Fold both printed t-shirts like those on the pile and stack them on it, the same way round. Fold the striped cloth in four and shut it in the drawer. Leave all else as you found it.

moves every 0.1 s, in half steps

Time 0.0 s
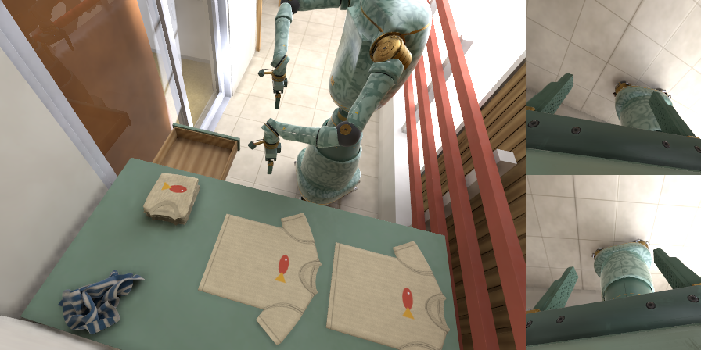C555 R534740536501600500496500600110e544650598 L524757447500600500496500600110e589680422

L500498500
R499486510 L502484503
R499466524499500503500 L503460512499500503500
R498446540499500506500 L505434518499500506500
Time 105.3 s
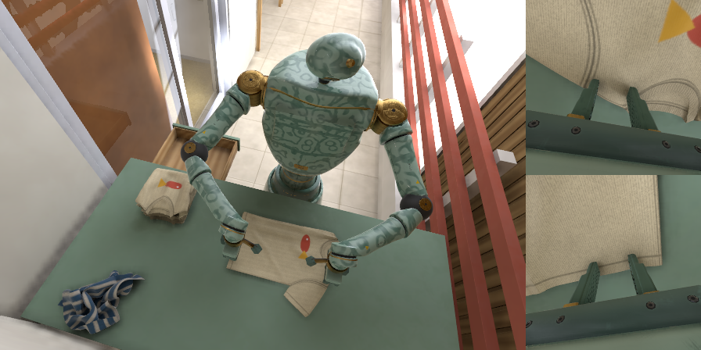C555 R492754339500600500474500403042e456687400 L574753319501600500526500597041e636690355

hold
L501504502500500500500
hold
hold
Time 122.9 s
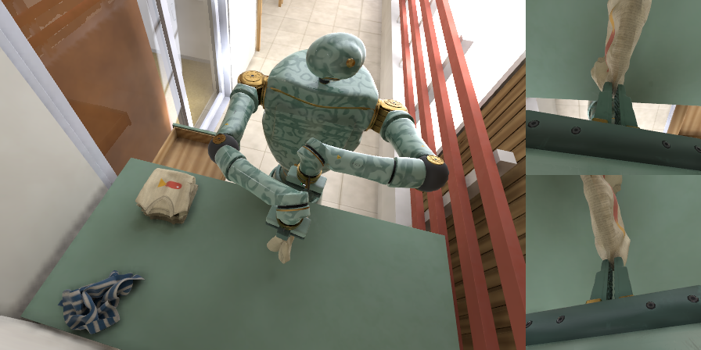C555 R530698333504599509590500457005e484660382 L544698362496599491409500542006e617641352

R474466505502530499500 L499468491499530498500e506504498
R474470505502528499500 L499470488500530500500
R471472503500528500500 L497472485500528500500
R470474498500530500500 L496474483500528500500
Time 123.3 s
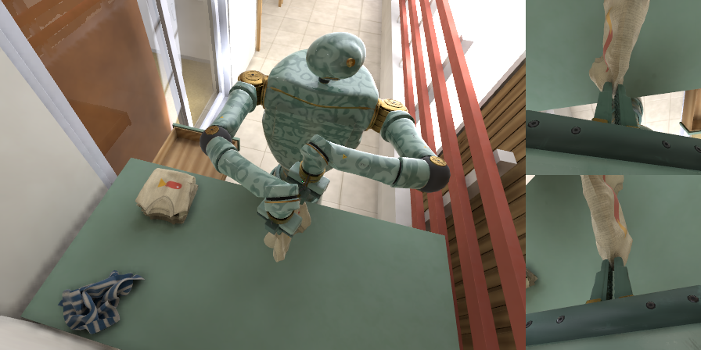C555 R524691333507599508579500439005e478654385 L543691359494599492421500561006e618642352

R466476496500530500500 L491476479500530500500
R464478493500530500500 L488478474500530500500
R462478489500530500500 L484480465500530500500
R456482484500528500500 L479482457500528500500
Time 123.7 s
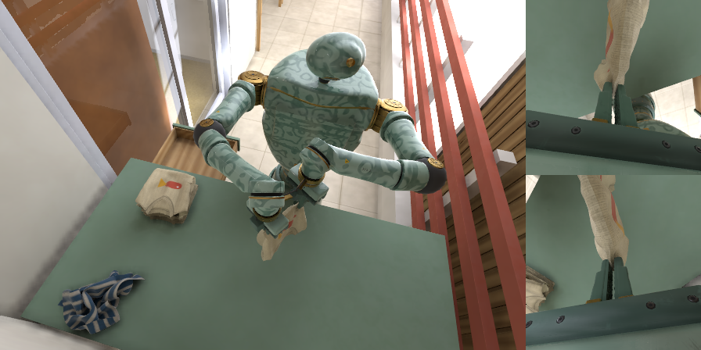C555 R516687331508599507563500423005e474650387 L540687352492600494436500577006e617643352

R452486479500528500500 L472488451500528500500
R452490474500530500500 L469490446498530501500
R451490473500530500500 L467492443498530501500
R451490473498528501500 L467492443498528501500e455526501
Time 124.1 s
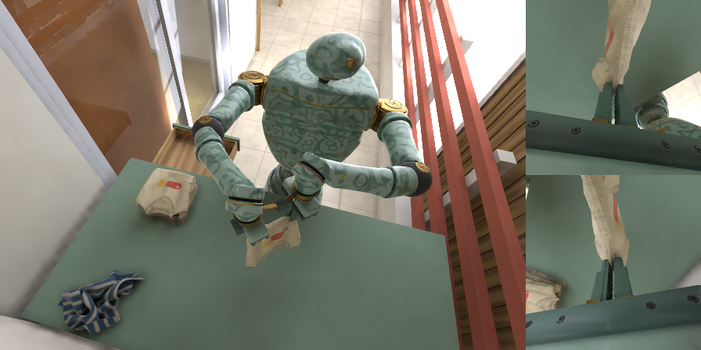C555 R505685325510599505545500411005e473648388 L533685340491600496455499589006e609647352

R451492473499528503500 L467494443497528499500
R452492472500528500500 L466494446497528499500
R461492478500524500500 L473494456498524501500
R474494486498516501500 L483496471498516501500
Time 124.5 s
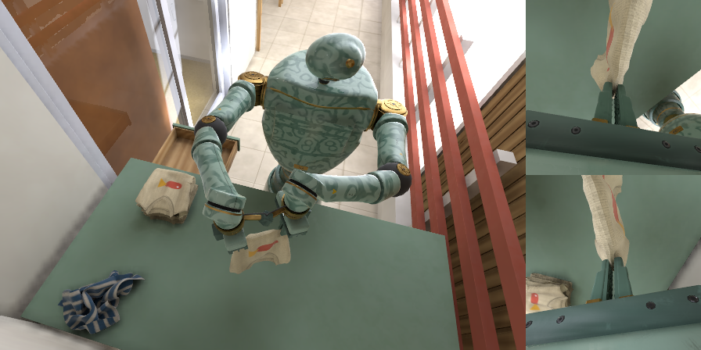C555 R496684320511599504529500404005e475647387 L527684330491600498471499596006e598650353

R486496493498508501500 L492496484498508501500
hold
R501498502500502500500
hold
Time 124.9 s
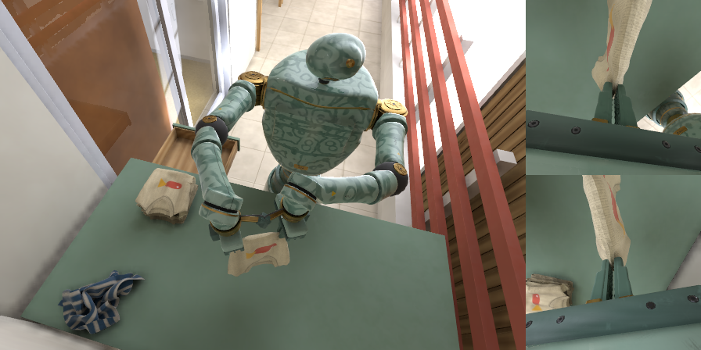C555 R495683319510599503525500403005e476647387 L526683327490599497474500597006e596650354

hold
hold
L501500502
hold
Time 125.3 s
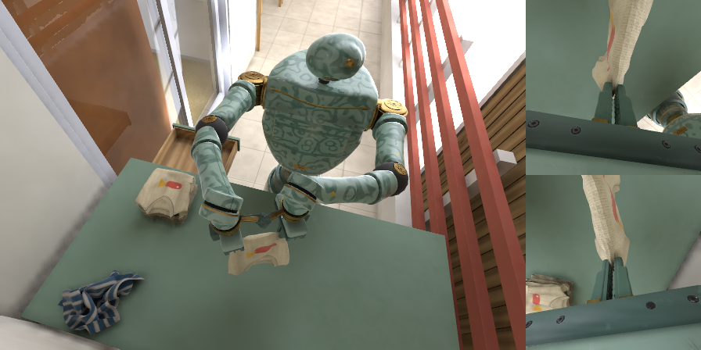C555 R495683319510599503525500403005e476646387 L526683327490599497474500596006e596650354

hold
hold
hold
hold
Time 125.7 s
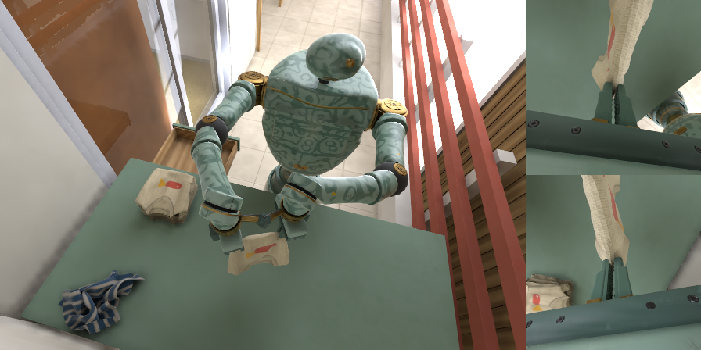C555 R495683319510599503525500403005e476647387 L526684327490599497474500596006e596651354

hold
hold
hold
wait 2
B500499499
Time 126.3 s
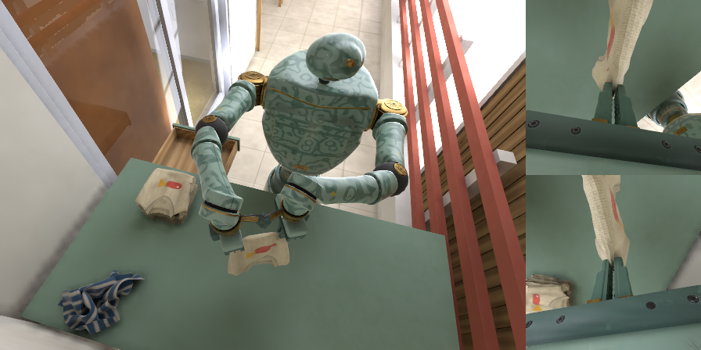C555 R495683319510599503525500403005e476647387 L526684327490599497474500596006e596651354

B502496491
B504490477
B507483461
B509477449
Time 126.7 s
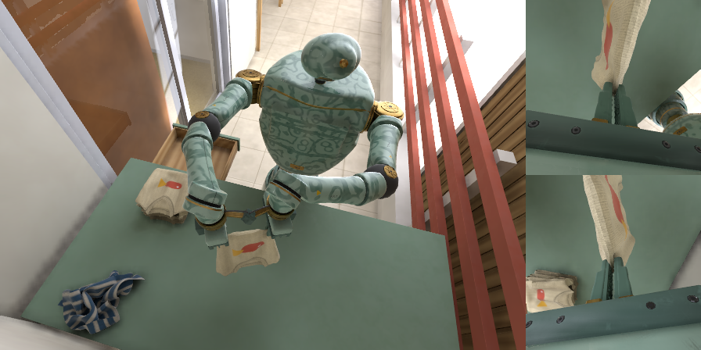C555 R486683322510599502521500402005e467646392 L518683329490599498478500598006e585651351

B510472439
B511469432
B511468429
B511468431
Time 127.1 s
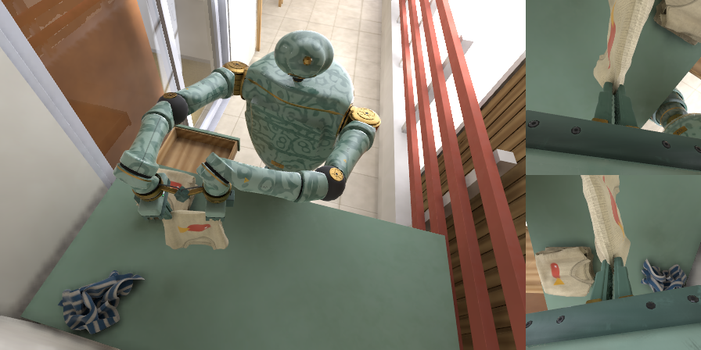C555 R442683343511599500499500400005e441646413 L475684342490600500500500600006e549651349

B511470435
B510474443
R503498501 B507479454
B505485468
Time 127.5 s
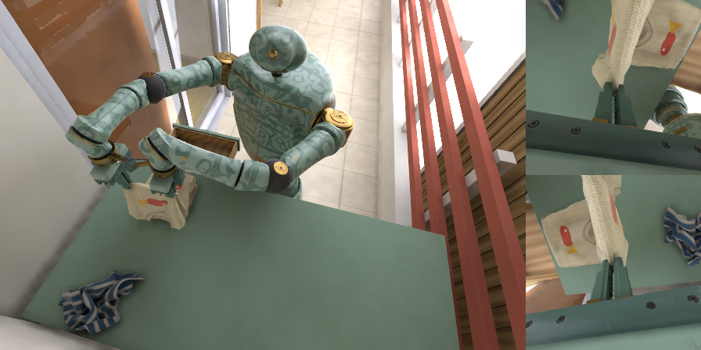C555 R413684363511599498483500401005e422647435 L445684358491600502516500599006e518650354

B503493484
hold
hold
hold
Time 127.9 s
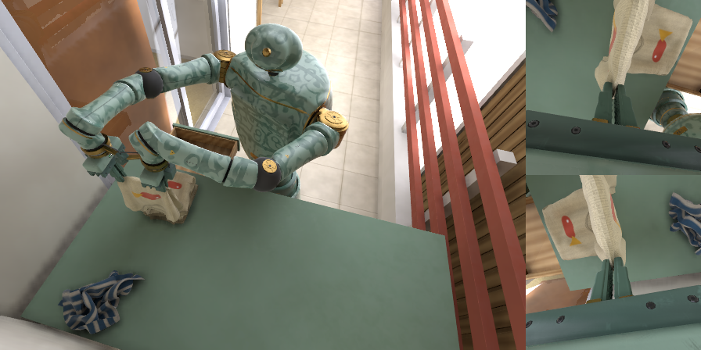C555 R407683369510599498479500402005e420647438 L439684362490599502520500598006e513651355

hold
hold
hold
hold
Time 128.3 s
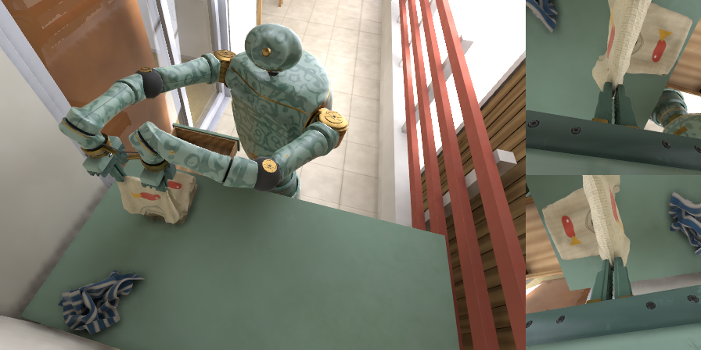C555 R406683370510599498479500402005e420647438 L438684363490600502520500598006e513651355

hold
hold
hold
hold
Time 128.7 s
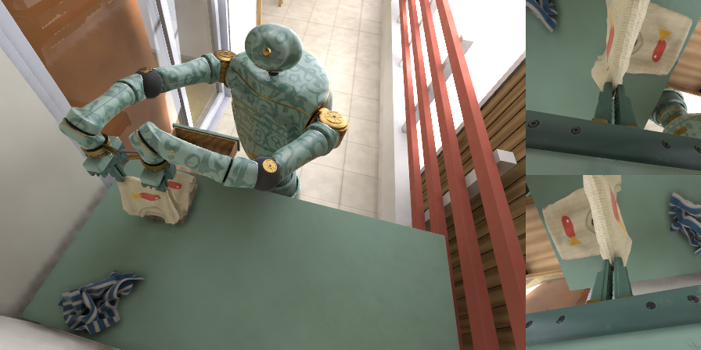C555 R406683370510599498479500402005e420647438 L438684363490599502520500598006e513651355

hold
hold
hold
hold
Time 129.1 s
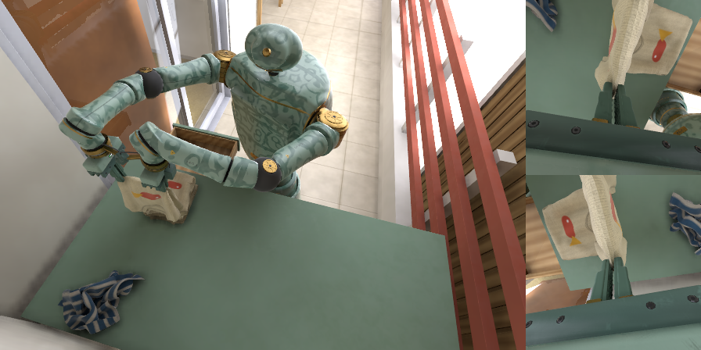C555 R406683370510599498479500402005e420647438 L438684363490599502520500598006e513651355

hold
hold
hold
hold
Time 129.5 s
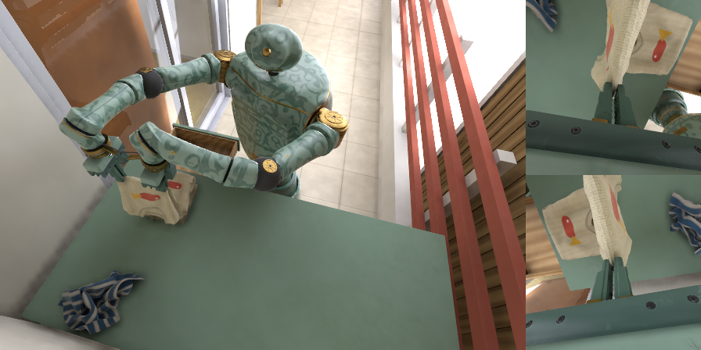C555 R406683370510599498479500402005e420647438 L438684363490599502520500598006e513651355

hold
hold
hold
hold
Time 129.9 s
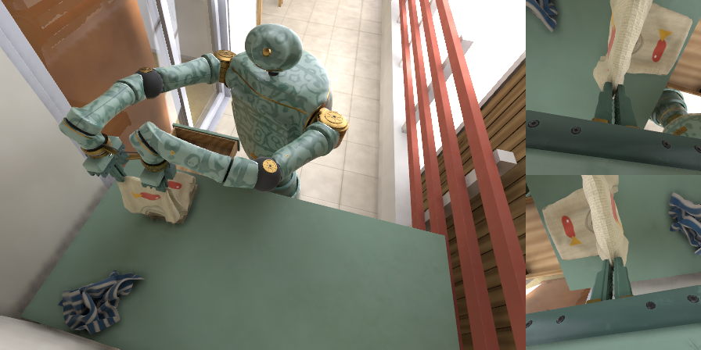C555 R406683370510599498479500402005e420647438 L438684363490599502520500598006e513651355

hold
hold
hold
hold
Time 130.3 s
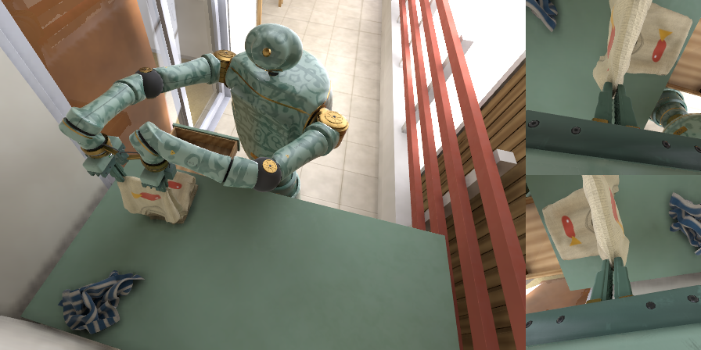C555 R406683370510599498479500402005e420647438 L438684363490599502520500598006e513651355

R495508496496502501500 L495508496496502501500
R491520494491502501500 L490520492492502503500
R489534502488502503500 L491532501488502503500
R492540513486500504500 L496538512486504504500
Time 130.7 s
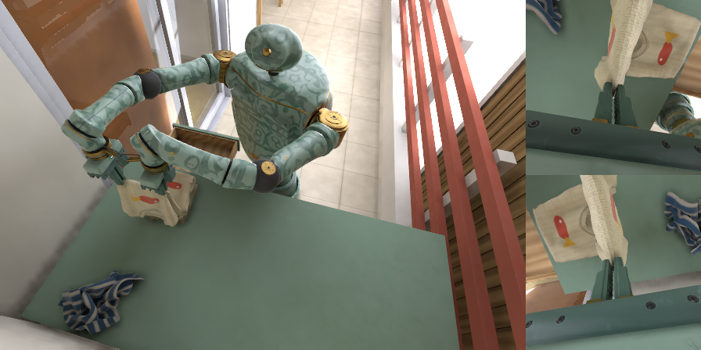C555 R405688369509599493478495403005e416650442 L437688362489599497521505598006e512653355

R499534524487500502500 L501536523486502504500
R507530532489500502500 L507532532489500502500
R510530537491500501500 L510528537491500501500
R511528538491502501500 L511528538492502503500
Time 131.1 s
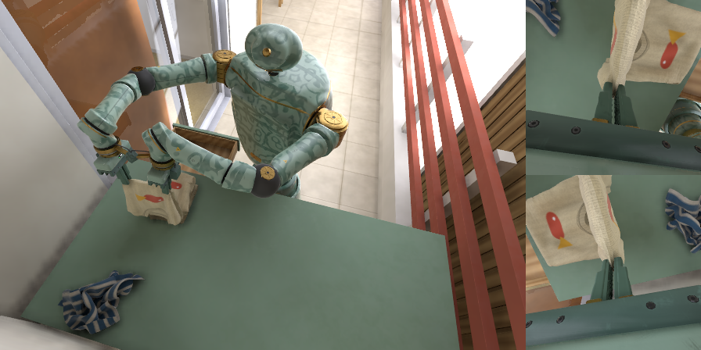C555 R405695375507599484479486403005e407657454 L438695368487598488521514597006e513657354

R509526539493500500500 L509528539494502502500
R509526539493500500500 L508526538493500500500
R509526539493500500500 L509526539493500500500
R509528539494500502500 L509526539492500503500
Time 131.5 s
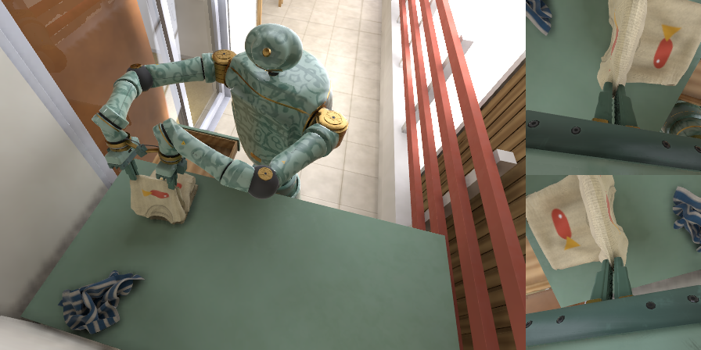C555 R407701384506597478479480404005e402662466 L439702376486598483521520596006e512659354

R509528539494500502500 L509526539492500503500
R510526537492500503500 L509526539493500500500
R508526538491500501500 L509526539493500500500
R508528538493500500500 L510526537492500503500
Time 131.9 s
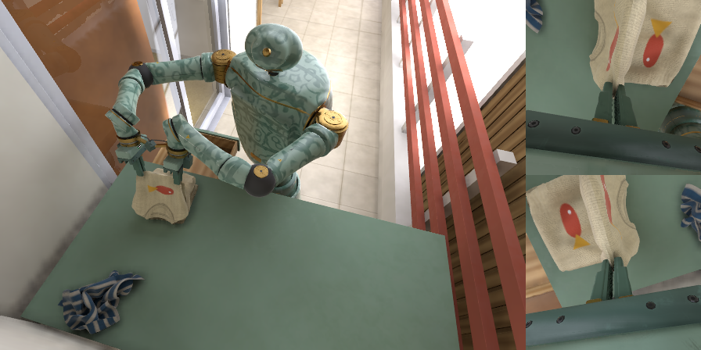C555 R409707391504596474479475405005e399667477 L441707384485596478521524595006e510660356

R510528537493500500500 L510528537492502503500
R510530537492500503500 L510530537491500501500e485516517
R507532536492500503500 L507532536491500501500e485516517
R508532533491500501500 L506532534492500503500e485512517
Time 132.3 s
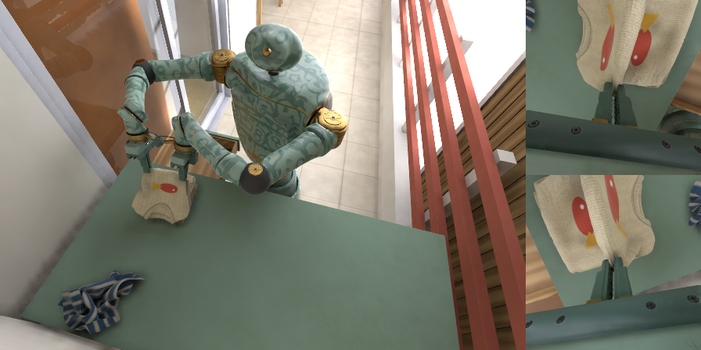C555 R411714400503595468480469407005e398672488 L443714392483594472521531593006e507663360

R508532533491500501500 L508532533492500503500e484510520
R508532533491500501500 L509532532491500501500e484510523
R508534533491500501500 L509532535491500501500
R509534532491500501500 L508534533489500502500
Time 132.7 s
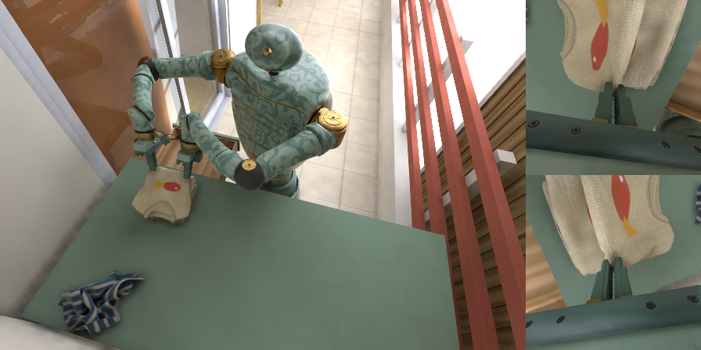C555 R412722407502592461480463410005e400676499 L445722399482592466520537591006e503665365

R508534531491500501500 L507534532492502503500
R507534529492500503500 L508534531492502503500
R505530523494500502500 L508530523494500502500
R505522516496500501500 L505520516496500501500
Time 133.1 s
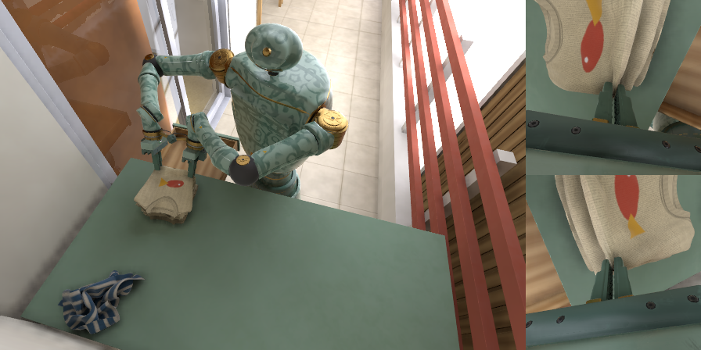C555 R413728412501590457480458412005e402678508 L446728405480590461520543588006e500668370

R503510508 L503510508
hold
hold
hold
hold
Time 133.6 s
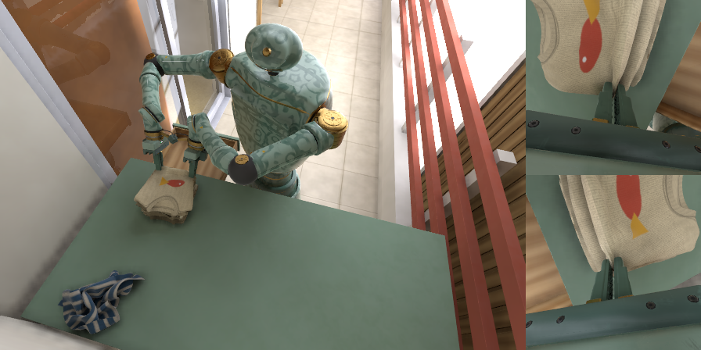C555 R414730414501590456480457412005e402679510 L446731406480589460520544588006e499668371

R503500501498500501500
hold
hold
R500498500
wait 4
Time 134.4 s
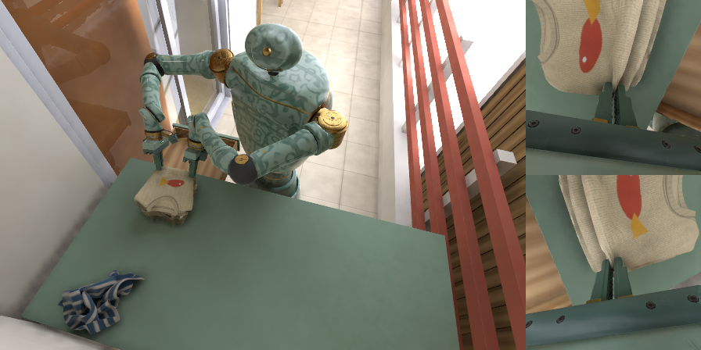C555 R414731414501589455481456412005e402679510 L446731406480589460520544588006e499668371

R500498500500500500519 L500498500500500500519
R500496500 L500496500
R501492502 L501492502
R502488503 L502488503
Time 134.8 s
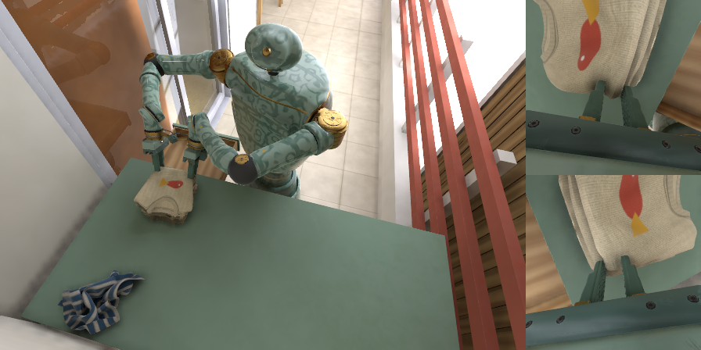C555 R414730414501589455481456412024e402678510 L446730406480589460520544588025e499668371

R501480504 L503480505
R499472506 L503472505
R500458507 L503458505
R500448507 L503448505e500466500
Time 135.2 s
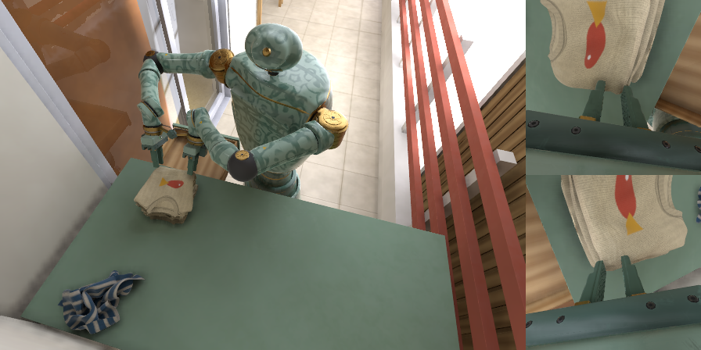C555 R414725415501589455481456412024e402676511 L447725407480590460520544588025e499663371

R502464503 L502464503
R503488501 L501488502
hold
hold
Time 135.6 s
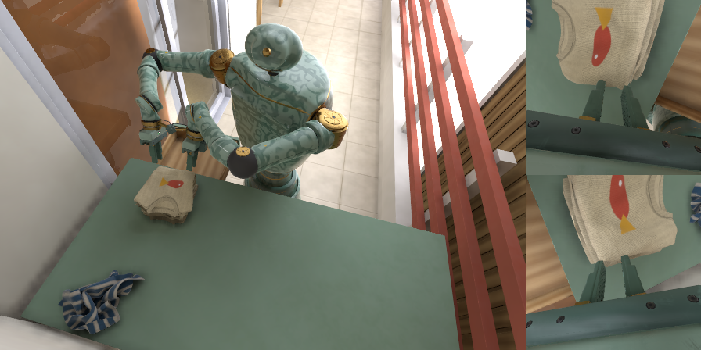C555 R414719415501589455481456412024e402674511 L447719408480590460520544588025e499660371

hold
hold
hold
R498486494509500499511 L501486494506498498511
R497472488516500499500 L503472486516498495500
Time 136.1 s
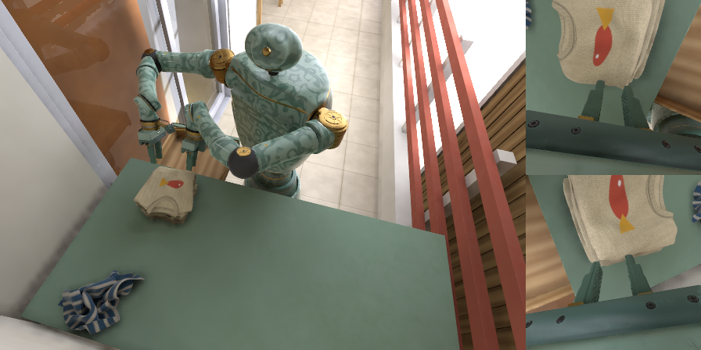C555 R413717414501591459480460411035e401674509 L447717407482591463519541589036e499660370

R495460482524502501500 L503460476524498493500
R492454477531502499500 L505454471528498491500
R489450469532500501500 L506450462528498488500
R485448459532500501500 L507448450527498487500
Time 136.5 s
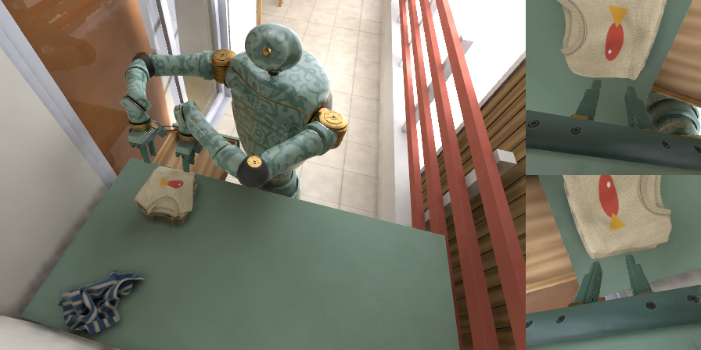C555 R411708409501598479480480404035e398668493 L448707400489598482520520596036e506657361

R481448453530502502500 L510448438526500485500e536494460
R479450449528502503500 L512452435524500486500
R481460457521502503500 L510462446518498488500
R486470468514500503500 L507472460513498491500
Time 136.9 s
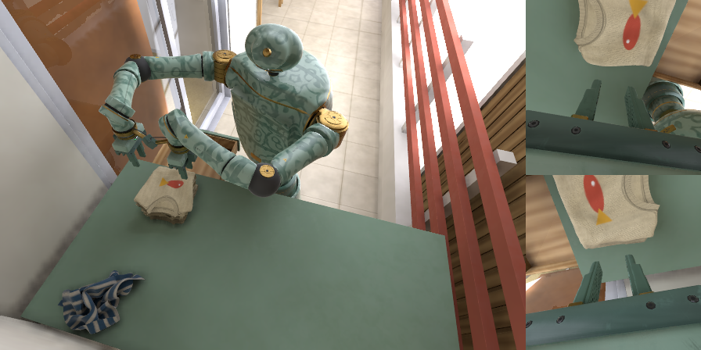C555 R407699399500600497479497402035e400657472 L450699388498600497521503598036e513655354

R493484486507500500500 L504484481
hold
hold
hold
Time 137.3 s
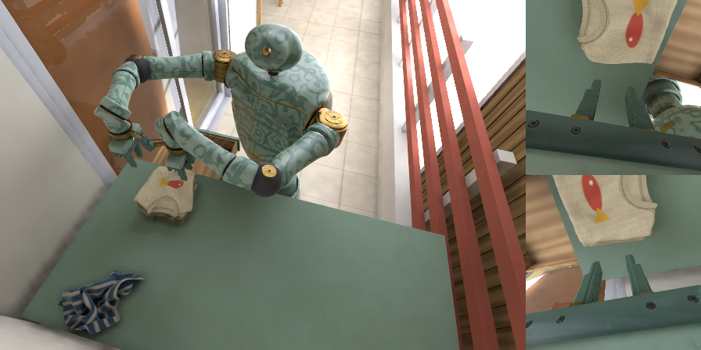C555 R406697397501600500479500402035e401655468 L450697386500600500521500598036e514655353

hold
R491518497 L507518493
R480538492 L514538486
R470556487501502502500 L522558478499498498500
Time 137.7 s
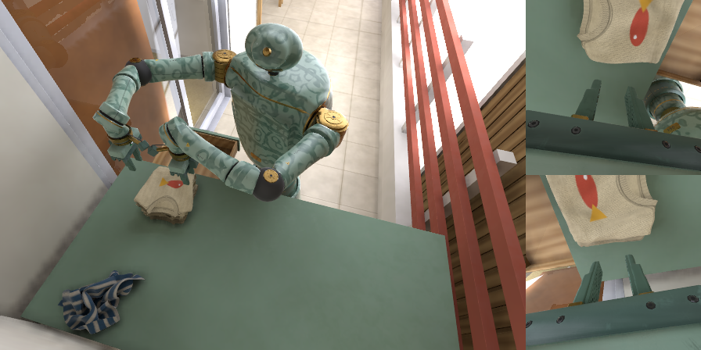C555 R404701396501600500479500402035e401658468 L451701384500600500521500598036e515658351

R463566484 L528568474499496498500
R460572483 L531572475500496500500e531562475
R461574485 L529574476
R468576488498502501500 L523576480500498500500
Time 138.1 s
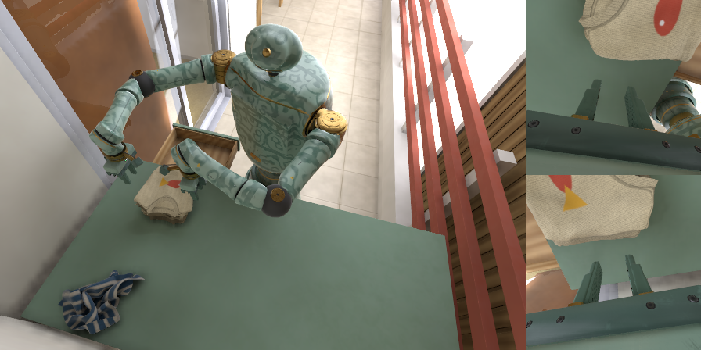C555 R396716393500600501478501402035e402668464 L457717378500600500518500598036e522670346

R477578491 L516578485
R489580495 L509580492
R499578498e508536497 L503580498
R502564499 L501566502
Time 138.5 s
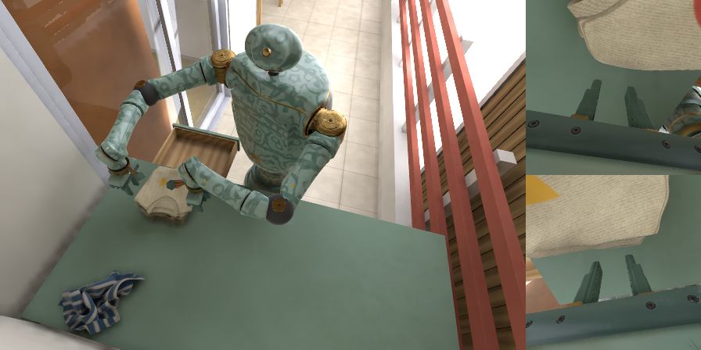C555 R393736392500600500477500403035e404677463 L459736376500600500518500598036e525682346

R503546501 L499548503500498500500
R507524500 L492524503
R511508498 L485506503
R514500496 L480498506
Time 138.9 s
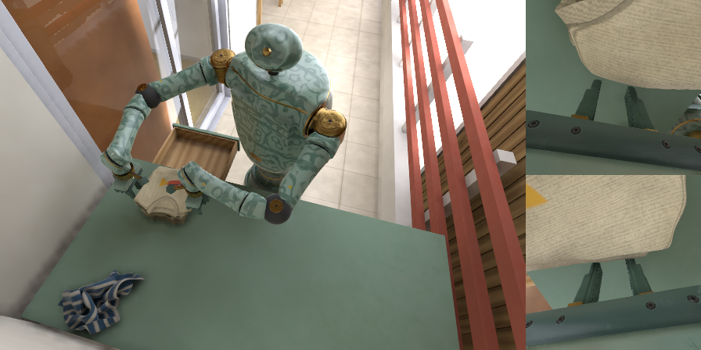C555 R394741391499600500478500403035e405680463 L457741377501600500517500599036e524686348

R517498496 L476496507
R518496495 L471496507
R519498497 L470498505e477506520
R519498497 L473498506
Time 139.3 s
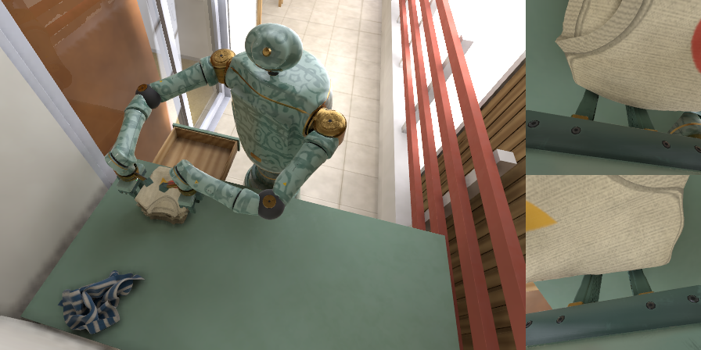C555 R398741390499600500478500403035e405680462 L451740378501600500517500599036e519686352

R517498496 L476498507
R515498497 L479498504
L488498503
R492498503 L511496498
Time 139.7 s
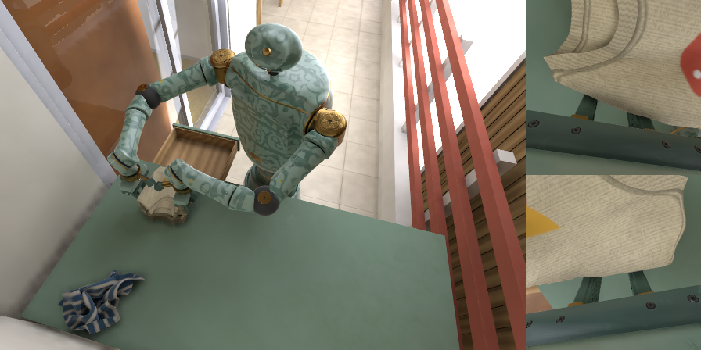C555 R400740390499600500478500403035e405680462 L448740379501600500517500599036e516686355

R477492505 L534488494
R471470510 L543468493
R474444512 L540444495
R483426511 L527426501
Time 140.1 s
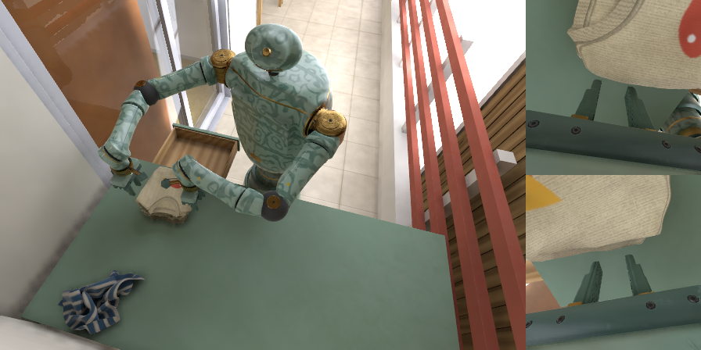C555 R395734391500600500477500403035e404677463 L455734377500600500517500599036e522682349

R496418508 L513420506
R504418507 L504418507
R511418505 L497418507502502499500
R521420503 L488420508500504500500e481446508
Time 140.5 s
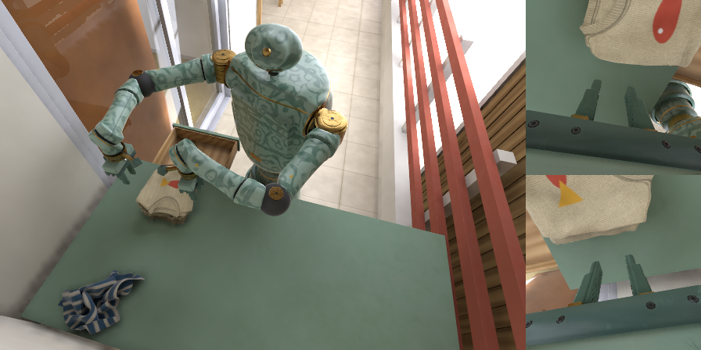C555 R396714392499600500477499403035e402668464 L456714379500600500518500598036e521669347

R532422501500498500500 L478422507e475450517
R538424499 L472424509500502500500
R538428499502498499500 L473426510500504500500
R532442501 L478440507
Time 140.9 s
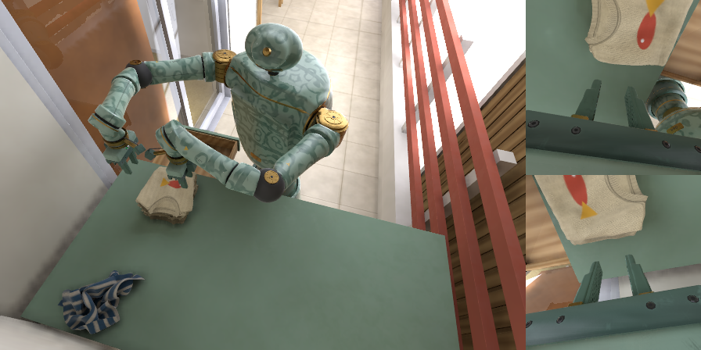C555 R403699392499600500479500402035e403657464 L450698380500600500520500598036e516658351

R522458500 L486458504500502500500
R512478499 L492478503
hold
R501498502
hold
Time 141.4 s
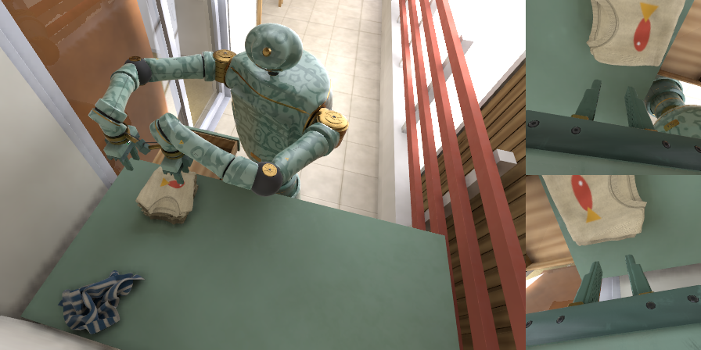C555 R405694392500600500479500402035e403653463 L448695381500600500521500598036e514653353

hold
hold
B500500503
B501500510
B502500521
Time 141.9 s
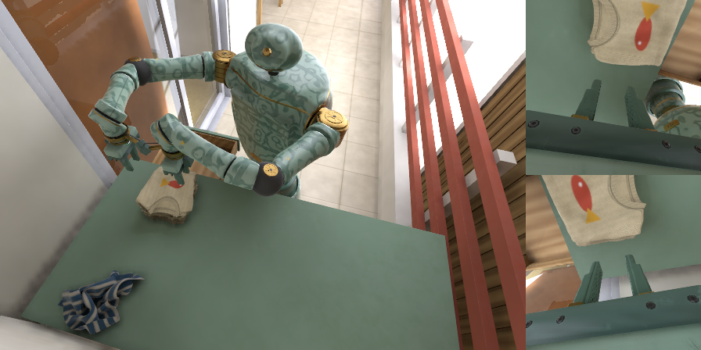C555 R406694391500600500480500402035e403653461 L449695380500600500520500598036e515654353

B502500533
B503500544
B504499553
B504499561
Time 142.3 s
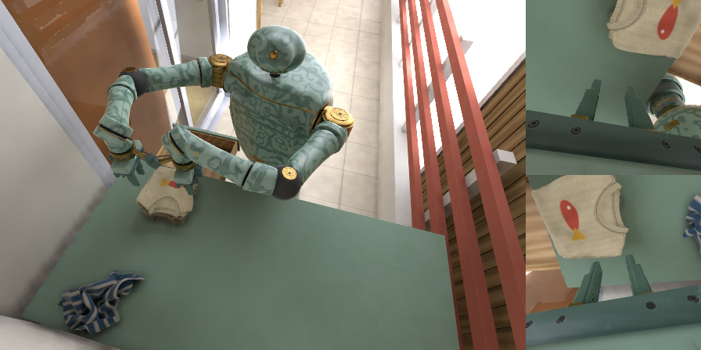C555 R414694377500600500490500400035e404653444 L458695370500600500509500600036e528654350

B505500567
B505500572
B505500576
B506500579
